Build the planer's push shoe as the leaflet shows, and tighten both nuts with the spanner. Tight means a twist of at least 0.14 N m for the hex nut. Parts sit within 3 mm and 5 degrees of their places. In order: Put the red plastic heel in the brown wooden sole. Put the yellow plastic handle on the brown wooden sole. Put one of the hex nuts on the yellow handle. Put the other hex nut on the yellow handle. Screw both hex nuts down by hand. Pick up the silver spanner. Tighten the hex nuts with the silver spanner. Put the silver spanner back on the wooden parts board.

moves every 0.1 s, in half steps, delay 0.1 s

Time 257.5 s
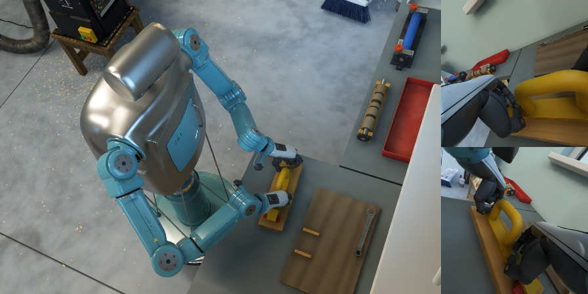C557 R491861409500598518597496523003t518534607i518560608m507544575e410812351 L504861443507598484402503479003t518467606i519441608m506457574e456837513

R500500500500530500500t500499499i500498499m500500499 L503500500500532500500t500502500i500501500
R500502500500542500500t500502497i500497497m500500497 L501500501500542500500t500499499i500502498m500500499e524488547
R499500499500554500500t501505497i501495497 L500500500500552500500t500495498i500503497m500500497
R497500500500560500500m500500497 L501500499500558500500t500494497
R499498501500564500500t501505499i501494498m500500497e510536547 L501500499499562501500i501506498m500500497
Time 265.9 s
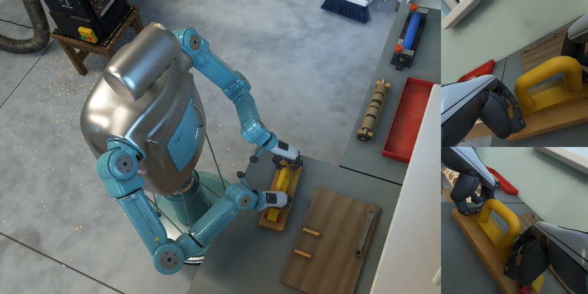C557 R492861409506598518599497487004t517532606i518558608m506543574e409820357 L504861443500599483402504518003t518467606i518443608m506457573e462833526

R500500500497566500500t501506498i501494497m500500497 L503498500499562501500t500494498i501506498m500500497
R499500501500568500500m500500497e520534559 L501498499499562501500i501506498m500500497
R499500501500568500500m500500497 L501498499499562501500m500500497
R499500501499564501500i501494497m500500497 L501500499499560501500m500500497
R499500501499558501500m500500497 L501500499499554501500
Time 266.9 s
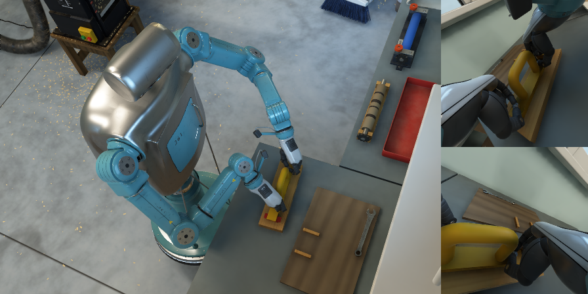C557 R492861409517598507557496418002t518534606i518557608m507544564e416830379 L504861443488598488443503582002t518466606i519443609m506457565e475821538

R500500500500496500500t500501500i500499500m500500501 L500500500500496500500t500499499i500502499m500500501
R500500497500486500500t500499500i500501500 L500500500500488500500t500501500i500499500
R500500497500458500500t500498500e485484450 L499500501500460500500t500502500i500499500
R503502497500428500500t500498500i500502499 L496500501500430500500t500503500i500498500
R503502497500402500500t500497501i499502500 L496500501500406500500t500503500i500498500
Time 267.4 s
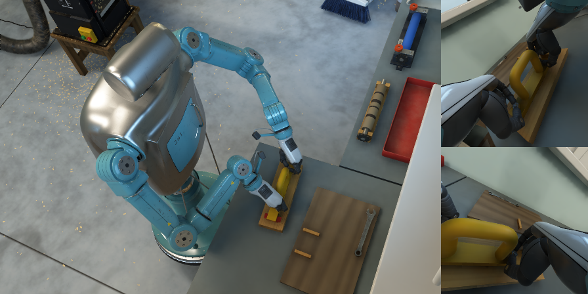C557 R492861409515598510573496432004t518532606i518559608m507544565e413827370 L504861443490598485427503569004t518468606i518441609m506457565e470826536

R501500499501388501500t500496501i499504500e474438399 L499500501500392500500t500503500i500496500
R500498500501386501500 L497500500501390499500t500501500
R500500500503392500500t500497499 L497500500501396499500i500496499m500500502
R503498497504426499500 L496500501501428499500i500498499m500500505
R503498497503468497500 L496500501501468499500m500500506
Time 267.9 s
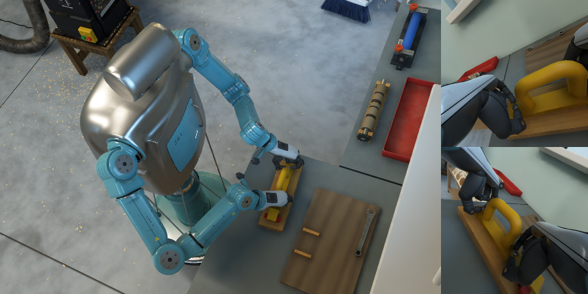C557 R491861409499599517598497520010t518528606i518563608m507544565e411811351 L504861443506598483401503483009t518470606i518436608m506457566e456837513

R501498501t500502500i500501500m500500504 Li499500500m500500506
Rm500500506 L499500499
Rm500500506 Lm500500503
Rt499501500m500500505 Li500501500
Rt499503500i500495499m500500504 L500500500500502500500t500496500i501504500
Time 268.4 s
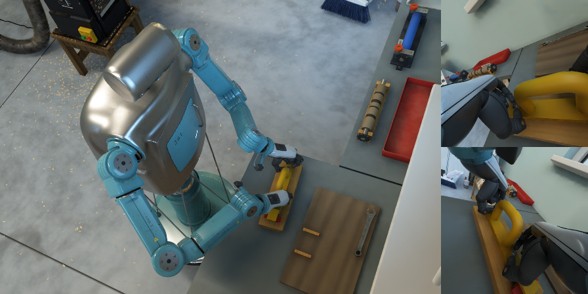C557 R492861409499598518596496528009t518530606i518564608m507543571e411811350 L504861443507598484403503476009t518470606i518436608m506457574e456837512

Rt500505500i501494499 L500500500500506500500t500495500i501505500
R500500500500504500500 L501500499500510500500i501505500e510496513
R499500499500514500500t500503500i501495500 L501500499500514500500i500505500e513496518
R499500501500524500500t500498500i499500500 L503500500500522500500t500503500i500505500
R499502501500536503500t500500499i500498499 L501500501500534500500t500502499i500501499
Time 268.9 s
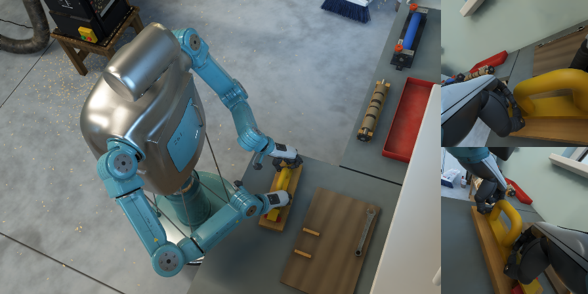C557 R492861409500598518598496521003t518533607i519558608m507543574e410812351 L504861443506598483401504485002t518466607i518441608m506457574e458836516

R497502500501548501500t501502498i501496497m500500497 L501500501500546500500t500499498i500502498m500500498
R497500500500556500500t501505497i501495497e496534530 L501502499500554500500t501495498i501504497m500500497
R497500500499562499500m500500497 L501500499500558500500
R499500501499566499500t500505498i501494497m500500497 L503500500499562501500t500495498i501506497m500500497
R499500501500568500500m500500497 L503498500499564501500m500500497
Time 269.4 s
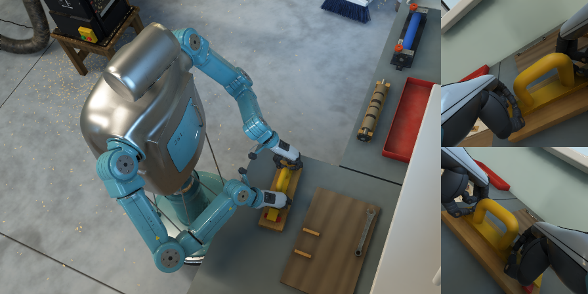C557 R491861409508598516596496472002t518534606i518558608m507543571e409822361 L504861443498599483405504531002t518467606i519442607m506457571e465831530

R500498503499568501500m500500497e524532561 L501498499499562501500t500495498m500500497e542460545
R500500503499566501500t500504498m500500497 L501500499499562501500i501506498m500500497
R500500503499564501500 L501500499500560500500m500500497
R499500501499554501500m500500497 L501500499500550500500
R499500501500530500500 L501500499499528501500i501506497m500500497
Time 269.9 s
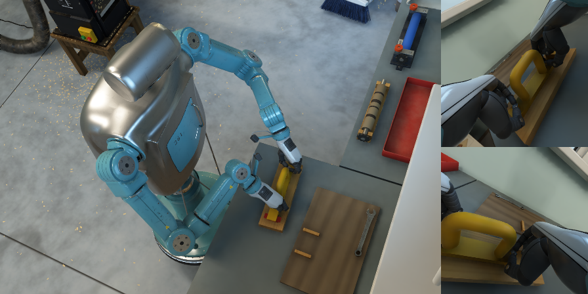C557 R491861409516598509563497422002t518534606i518558608m507544567e415830377 L504861442489599487437503578002t518466606i518443608m507457567e475821538

R501500501499510499500
Rm500501498
L500500500500500500500m500499498
R500500500500498500500t500503499i500496498 Lt500497498i501504498m500499499
R500500500500494500500t500501500i500499500m500499501 L500500500500496500500t500499500i500501500m500500501
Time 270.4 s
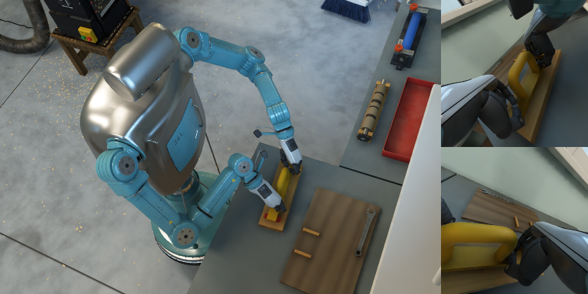C557 R491861409517598507556496417003t518534606i518558608m507544563e416830378 L504861442487598487443504582002t518466606i518443608m507456564e476821538

R500500500499482501500t500499500i500501500 L500500500500482500500t500501500i500499500m500501501
R501500499499452501500t500498500i500502500e483480446 L499500501500454500500t500502500i500498500
R503500497501420501500t500497500i500502500 L497502500503424500500t500503500i500498500
R503500497501398501500t500497500i500503500 L497502500501402499500t500503500i500497500
R501500499501386501500t500497500e476436402 L496500501501390499500t500503500i499497500
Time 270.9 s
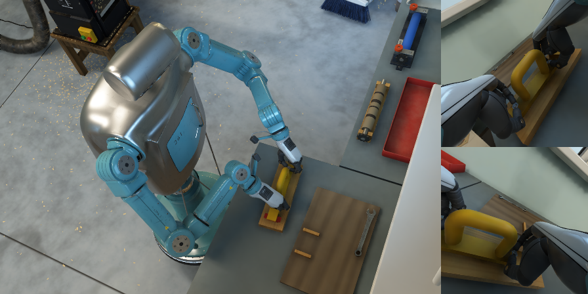C557 R492861409511599513586497449006t518531606i518560608m507543564e411824363 L504861442493598484415503553005t518469606i518441608m507457564e467829531

R500500500503386500500 L497498503500392500500
R501498499503398500500t500501500i500502500m500500504 L497500500501400499500t500500499i500497500m500500505e457528399
R504496499503436497500t500501500m500500506 L497500500501434499500t500499500i500498499m500500506
R504496499503474497500m500500506 Lm500500506
Rm500500505 Lm500499505
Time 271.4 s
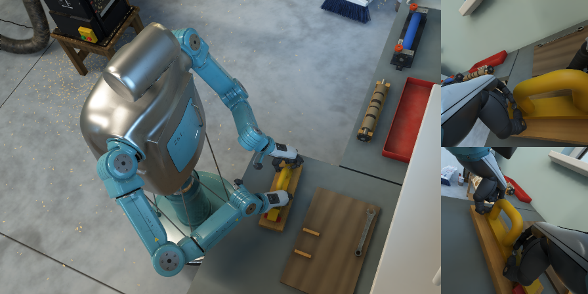C557 R492861409499599517596496527008t518530606i518564608m507543569e411810350 L504861443507598483403503477009t518470606i518436608m507457569e457836513

R500500500501500501500m500500504 L499500501501500499500m500499504
L499500499
hold
Rt500502500i500497499 Lt500498500i500502500
Rt500505501i500495500 L500500500500498500500t500495500i501505500
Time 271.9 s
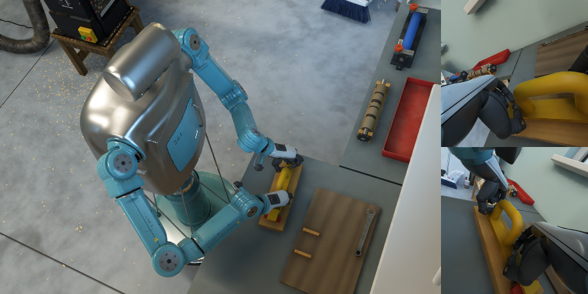C557 R492861409498598518596497528008t518531606i518563608m507543574e411810350 L504861443508598484403504477009t518470606i518436607m507456574e457836513

R500500500500504500500t500505500i500495500
R500500500500512500500i501495500 L501502501500506500500i501505500
R500500500500520500500t500497500i501495500 L501502501500516500500t500503500i500505500
R500502500500532500500t500499499i500498499 L501500501500532500500t500503500i499500500
R499502501500544500500t500502498i500497498m500500498 L501500501500544500500t500500499i500501499
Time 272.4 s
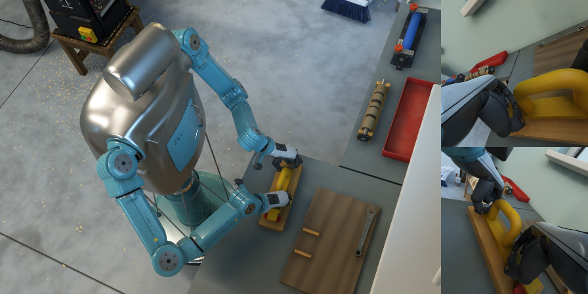C557 R492861409501598518599497513004t518532607i519558609m507543574e410813352 L504861443506598483401504488004t518468607i518442608m507456574e458836516

R497500500500554500500t501506497i501496497m500500497e496532527 L501500501500554500500t500496498i501503498m500500497
R497500500500560500500t501505498 L503500500499560501500t500494497i501505497
R497500500499564499500t501506498i501494497m500500497 L501500499499564501500m500500497
R499498501497568500500m500500497 L501500499500564500500t500495498i501505498m500500497e539466557
R500498500499568501500m500500497 L501498499500566500500m500500497
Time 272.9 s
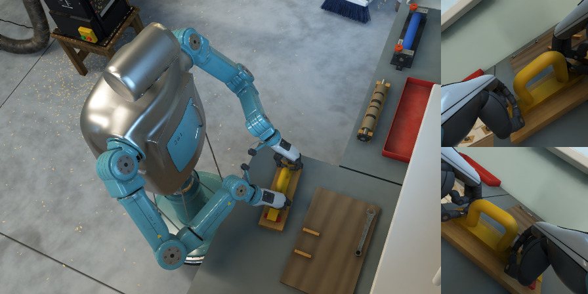C557 R491861409510598515591497458002t518534606i519558608m507543569e410823363 L504861443496599483409504542002t518466606i519442607m507456570e466830531

R500498500500568500500m500500497 L504500499499566501500m500500497
R499500501500566500500e527524564 L503500497499564501500m500500497
R500500503497560500500m500500497 L501500499499558501500
R500498503497538500500 L501500499499538501500m500500497
hold
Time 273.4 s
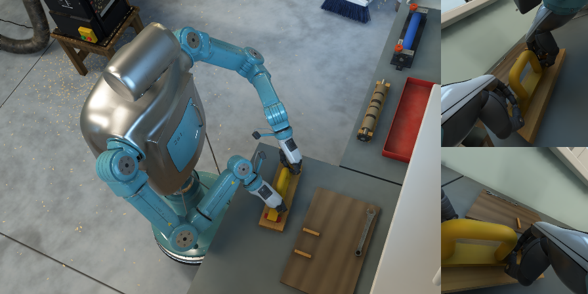C557 R491861409517598507557496418001t518534606i518558608m507543565e416829378 L504861442488598487442504582002t518466606i519442608m507456566e476821538

Rm500501498 L500500500500502500500m500500497
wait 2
R500500500
R500500500500498500500t501503499i501497498 L500500500500498500500t500498499i500503499
R500500500500494500500t500501500i500499500 L500500500500494500500t500499500i500501500
R500500500500476500500t500499500i500501500 L499500501500478500500t500501500i500499500
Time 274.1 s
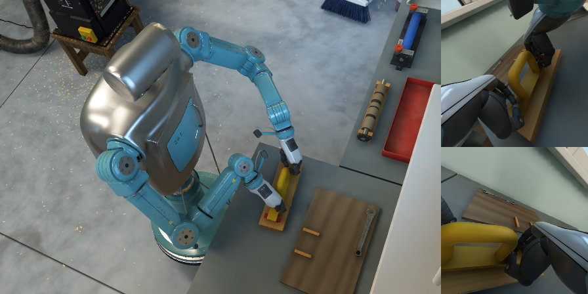C557 R491861409517598507557496418002t518534606i518558608m507544563e416829378 L504861442488598487442504582002t517466606i519442608m507456563e475821538

R501500499500446500500t500498500i500502500 L499500501500448500500t500502500i500498500
R501500499500416500500t500497500i500502500e471464414 L497502500501420499500t500503501i500497500
R501500499501394501500t500497500i500503499 L497502500501400499500t500504501
R501500499501386501500t500496500i499503500 L496500501500390500500t500503500i500497500
R501500499501390501500t500499500 L496498501500392500500m500500501e448542399
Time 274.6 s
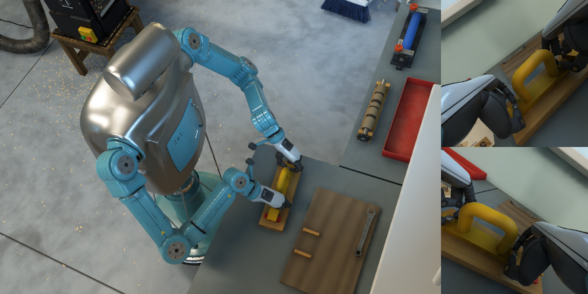C557 R492861410507599515596497473007t518531606i518561608m507544563e410819357 L504861443497598482405503531008t517470607i519439608m507456563e462833526

R503498497501404499500i500503500m500499503 L496498501501406499500t500499499m500501504
R503496497503444497500i500502499m500499506 L497500500501444499500i499499500m500501507
Ri500501499 L499500499501480499500t500499500m500501507
R501500501501496501500m499500506 Lm500500506
Rm499500505 L500500500m499499504
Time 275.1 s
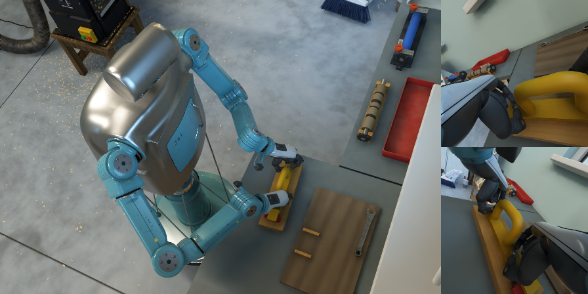C557 R491861409499598517596496527009t518530606i518564608m507543569e411810350 L504861443507598483403503477008t517470606i518437608m507457570e457836513

Rm500500504 Lm499499503
Rt500503500i500497500m500500503 Lt500497500i500504500
Rt500505500i501495500 Lt500495500i500505500
R500500500500504500500 L500500500500504500500
R500500500500512500500i501495500 L501500501500512500500i501506500
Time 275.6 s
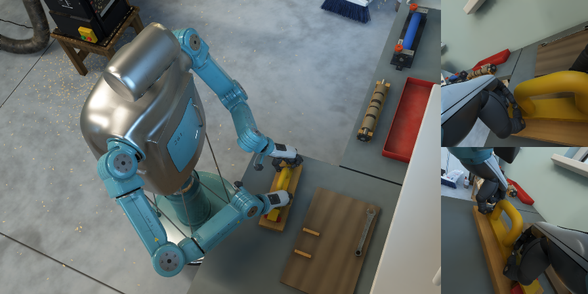C557 R492861409498598518596497527004t518533606i518561608m506543574e411810350 L504861443507598484403504477004t517467606i518440608m506457573e457836513

R500500500500522500500t500497500i500495500 L501500501500522500500t500503500i501506500
R500500500500534500500t500497500i499500500e491518511 L503502500500534500500t500501499i500502498
R497500500500546500500t500501499i500499499m500501499 L501502499500544500500t500498498i500503497m500500498
R497500500500556500500t501504498i501497497m500500497 L500500500500552500500t501494497i501503496m500500497e529482555
R497500500500562500500t500505497i501495497 L501500501500558500500i501504498
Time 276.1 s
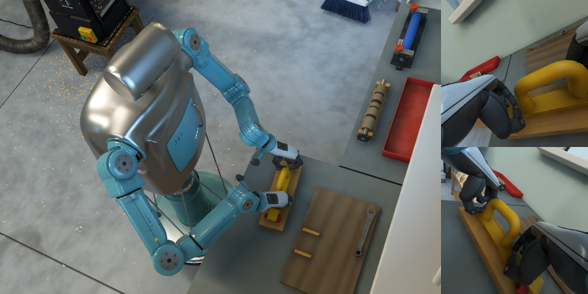C557 R492861409504598518600497497004t518532606i518559608m506543574e409817355 L504861443503598483400504506003t518467606i518442608m506456573e462834523

R500500500500566500500m500500497 L503500500500562500500t500494498i501505498m500500497
R499500501499568499500t500505498i501494498m500500497 L504498499499564501500t500495498m500500497
R499500501497568500500m500500497e522532559 L503498497499566501500m500500497
R499500501499566501500m500500497 L501498499499564501500m500500497
R500502503499564501500m500500497 L501500499500562500500
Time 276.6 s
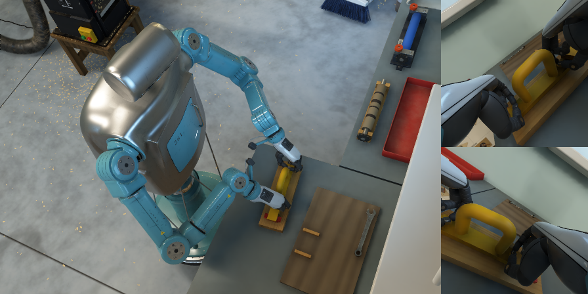C557 R492861409514598512580496440002t518534606i519558608m506543569e413826369 L504861443492599485421503561002t518466606i519442608m506456568e471825536

R500502503499556501500 L501500499500554500500m500500497
R500502503499532501500m500500497 L503498500499532501500
R501502501500510500500 Lm500500497
R500502500
Rm500501498
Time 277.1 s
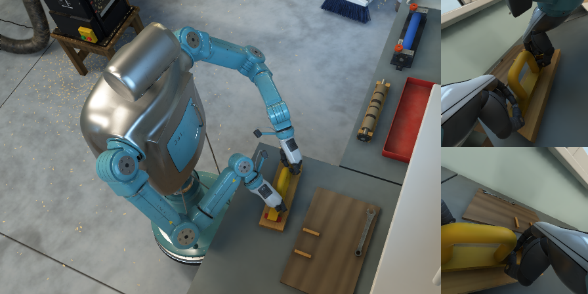C557 R492861409517598507557496418002t518534606i519558608m506543565e416829378 L504861443488598487443503582002t518466606i519442608m506456564e476820538

Lm500499499
hold
R500502500499498501500t500502499i500497499 L500500500500498500500t500498499i500503499
R500502500499494501500t500499500i500500501m500499501 L500500500500494500500t500501500i500499500m500501501
R500502500500472500500i500501500 L499500499500472500500
R501502499500442500500t500498501i500502500e478478435 L497500500500442500500t500502500i500498500
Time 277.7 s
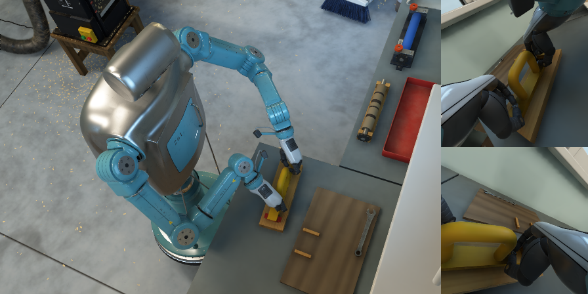C557 R492861409516598507560496420003t518533606i518559609m506544564e415829375 L504861443488598487439504579003t518467606i518442608m506456563e474822538

R501500499501414501500t500497500i500503499 L496500501501414499500t500503501i500498500
R503498497501394501500t500496500i500503499 L499502501501396499500t500504502i499496500
R501498499501388499500i500504500m500500501e479432405 L499500501500388500500t500503500i500497500e444552406
R503498500503388500500t500499500m500500504 L496500501500386500500
R504498499503414500500t500501500m500500505 L494500500501412499500t500500499i500498500m500500503
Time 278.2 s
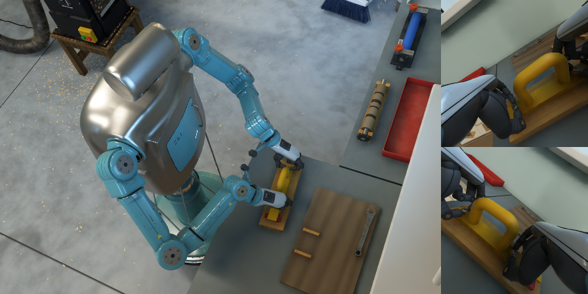C557 R491862409504599516600497495009t518529606i518563608m506543565e410814353 L504861443502598482400503506009t518471607i518438608m506456564e460835519

R504496496503458497500 L497500500501456499500t500499500m500500506
Rm500500504 Lm500500506
R500498503m500500504 L499500501503498500500t500499500m500500506
Rm500500504 Lm500500505
Rm500500503
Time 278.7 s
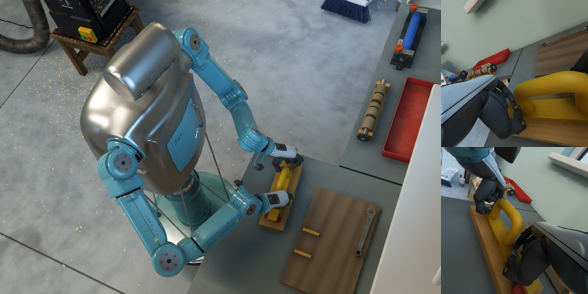C557 R492861409500598517597496524009t518530606i518564608m506543572e411810350 L504861443507598484403503476009t518470607i518436608m506457571e457836512

R500500500501498501500t500505500i500494499 Lt500495500i501505500
R501500501500494500500 L501500501500502500500
R501500501500498500500i500495500 L501500501500508500500i500506500
R500500500500510500500 L500500500500514500500t500500499i500506500m500500501
R499500501500526500500t500498499i500499499 L501502501500526500500t500503499i500506499e514494531
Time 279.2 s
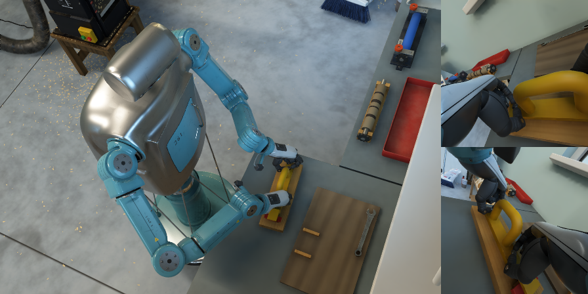C557 R492861409499598518597496524002t518534606i518559608m506543574e411810350 L504861443507598484402503480003t518467607i518441608m506457574e458836514

R499500501500540500500t500500499i500497498m500500498 L501502501500538500500t500501499i500502499
R499500501500550500500t501503498i501495497m500500497 L500500500500548500500t500498498i501502497m500500498
R497500500500558500500m500500497 L500500500499556501500t500494498i501503497m500500497
R497500500500564500500t501505498i501494498m500500497 L501500499499562501500i501504497e532474561
R499500501500566500500m500500497 L503498500499564499500t500495498i501506498m500500497
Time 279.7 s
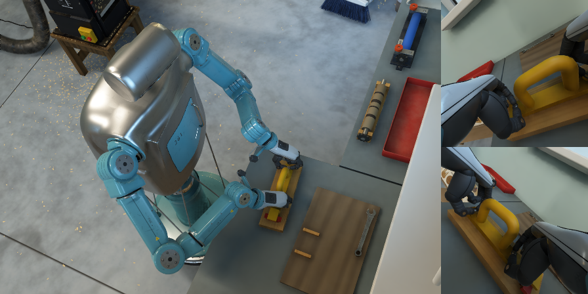C557 R492861409506598517598497481002t518534606i518559607m506543571e410820358 L504861443499599483402503522002t518467606i519443607m506457572e464832528

R499500501500568500500m500500497e520536557 L503500500499564499500m500500497
R499502501499568501500t500505498m500500497 L503500497499564501500m500500497
R500502503499566501500m500500497 L503500497500562503500m500500497
R500502503499564501500m500500497 L501500499499560501500
R500502503499548501500 L501500499500546500500m500500497
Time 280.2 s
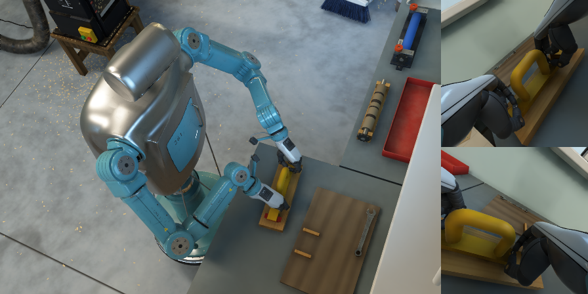C557 R492861409515598510569497428002t518534606i518558608m507543566e415828374 L504861443490598486431503572002t518467606i519443608m506457568e474822538

R500502503499522501500m500501498 L501500499500522500500
R501502501500506500500 Lm500500497
hold
Rm500501499
R501502501499496501500t500502499i500497498 L500500500500498500500t500498499i500503499
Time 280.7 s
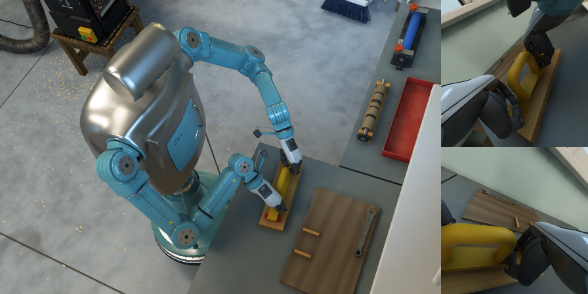C557 R492861409517598507556497417003t518534606i518558608m506544564e416829378 L504861443488598487443503582002t518466606i519443608m506457564e476820538

R500502500499492501500t501500500i500499500m500499500 L500500500500494500500t499500500i500501500m500500501
R500502500500472500500t500499500i500501500m500499501e490488467 L500500500500474500500t500501500i500499500
R501502499500442500500t500498500i500502500 L499502501500444500500t500502500i500498500
R503502497500414500500t500496501i500503500 L496502501500418500500t500503501i500497500
R503500497500392500500t500496502i500503500e471444399 L496500501500398500500t501504501i500497499e444556435
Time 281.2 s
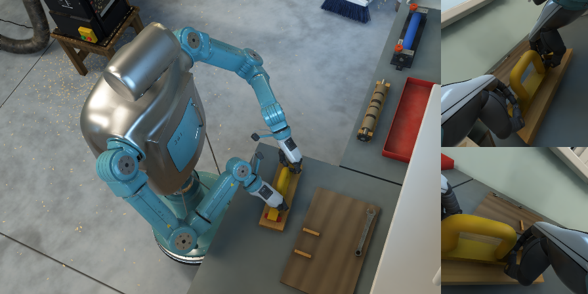C557 R492861409513598511579497438004t518532606i518560608m506544564e412825366 L504861443491598484422503562004t517468607i519441609m506457565e469827534

R501500499501386501500t500497501 L499500501501390499500t500504500i500496500
R501500499503388500500t499499500i499503500m500500501 L499500501501392499500t500501499
R501498499503406500500m500500502 L496500501501408499500t500499499i499497500m500500504
R504496496503448497500t499500499 L497498500501448499500m500500506e483508443
Rm500500503 Lm500500506
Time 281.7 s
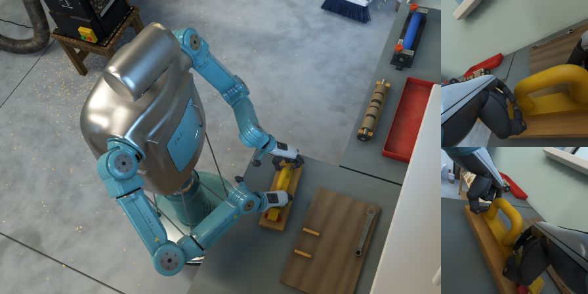C557 R492861409499599517597497526009t517530607i518564608m506544565e412810350 L504861443507598483402503479009t518471606i518436608m506457567e458836513

Rt500501500m500500504 Lm500500505
Li500501500m500500504
Rt500503500i501495499m500500507 Lt500496500i501504500
Rt500504500i501494499 L499502501t500495500i501505500
R499500501500504500500t500504500 L499502501500504500500i501505500m500499501
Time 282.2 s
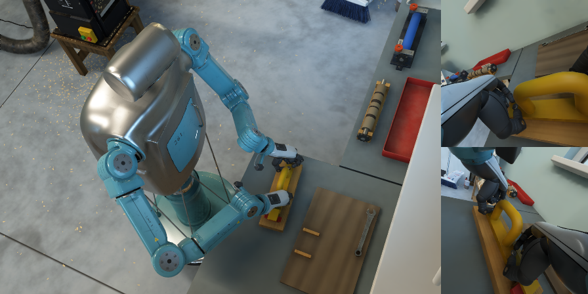C557 R492861409499598518596496528007t518531606i518562608m507543572e411810350 L504861443507598484403503476006t518469606i518438608m506457574e458836513

R499500501500514500500i500495500 L500500500500512500500i500505500
R499502501500524500500t500502500i499500500 L501500501500522500500t500503500i500505500
R499502501501536501500t500498499i500499499e494520514 L501500501500536500500t500502499i500501499
R499502501500548500500t501500499i501497498m500500498 L501502501500546500500t500499498i500502497m500500498
R499500501500556500500t501502498i501495497m500500497 L501502499500554500500t500495498i501504497m500500497
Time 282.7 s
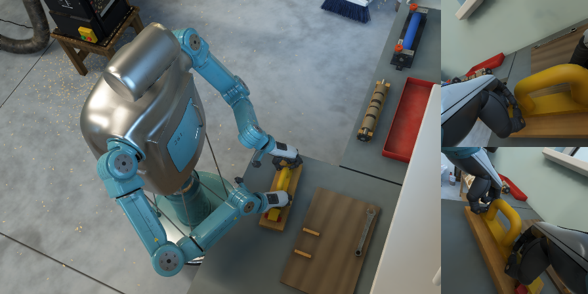C557 R492861410502598518600497507003t517533606i518559608m507544575e410814353 L504861443504598483400504497004t518468606i518442608m506456574e461835521

R497500500500562500500t501504498i501495498 L501500499500560500500
R497500500499566501500t501505498i501494498m500500497 L501498499500564500500t500495498i501505498m500500497
R499500501499568501500m500500497e518536555 L503498500499564501500i501506498m500500497e539464554
R500500503500568500500m500500497 L503500500499564501500m500500497
R500500503499566499500t500505498i501494497m500500497 L501500499499562501500m500500497
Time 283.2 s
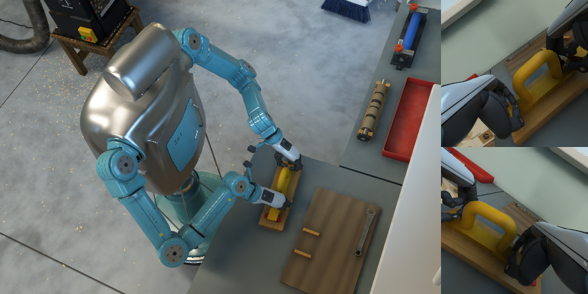C557 R492861409512598514586497450002t518534606i519558608m507544570e412825366 L504861443494599484414503552002t518466606i519442608m506456570e470827535

R500500503499564501500m500500497 L501500499499560501500m500500497
R500500503499554501500 L501500499500552500500
R500500503499530501500m500500497 L501500499500530500500m500500497
R500500500500510500500
R500500500m500500497 Lm500500497
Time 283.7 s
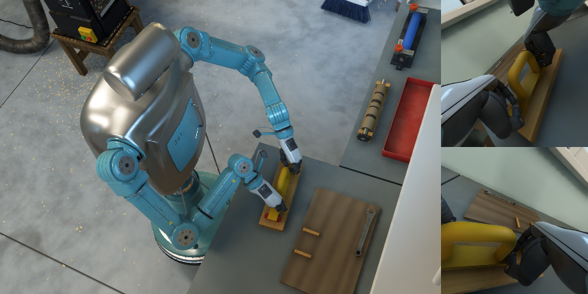C557 R492861409516598507557497418002t518534606i519558608m507544566e416829378 L504861443488598487443503582002t518466606i519443608m506456566e476820539

hold
R500502500499498501500t500503499i500496498 L500500500500498500500t501497499i501504498
R500502500499494501500t500501500i500499500m500500501 L500500500500496500500t500499500i500501500m500500501
R500500500500482500500t500499500i500501500e496492476 L499500499500484500500t500501500i500499500
R501502499500452500500t500498500i500502500 L497502500500454500500t500502500i500498500
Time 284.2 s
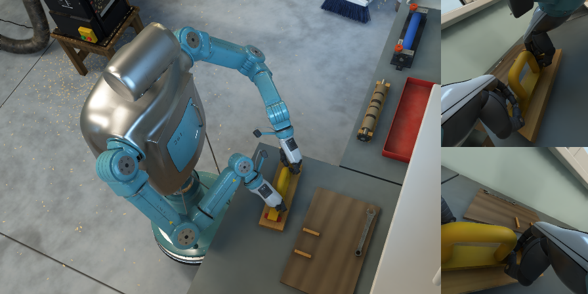C557 R492861409516598508560496420002t518534606i518558608m507544564e416828376 L504861443488598487441503580002t518466606i519442608m506456564e475821538

R503502497500422500500t500497501i500503500 L497502503500424500500t500503500i500498500
R503500497500398500500t500496501i500503500e468448402 L499500501500402500500t500503500i500497500
R501500499501386501500t500496501i500503500 L499500501501390499500t500503500i499497500e445554416
R501500499503388500500t500497500 L497500500501390499500t500501500i499497500m500500501
R501498499503398500500t500498499m500500501 L496500501501400499500i499497500m500500505
